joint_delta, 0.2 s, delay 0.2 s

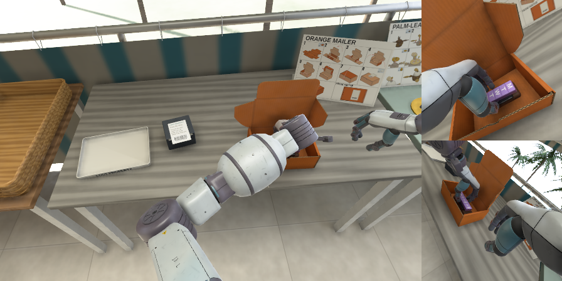R joints 34 50 -17 119 53 -64 3, 639 -254 933, 12 8 -99, 84 53 14, 31, tips 22 32 153, 30 84 154, 6 83 154. L joints 64 26 -63 103 18 -81 60, 712 -7 841, 1 1 -100, -100 4 -1, 41, tips 21 -28 153, 30 -89 154, 6 -90 154. Torso joints 504. Base. Camera 167 278 1590, 63 -1 -78, -7 -100 -4

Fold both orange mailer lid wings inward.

R470452539519420503640501t500500500i500500500m500500500 L513540548570559466503500t501501501i500500500m500501500 B500500500
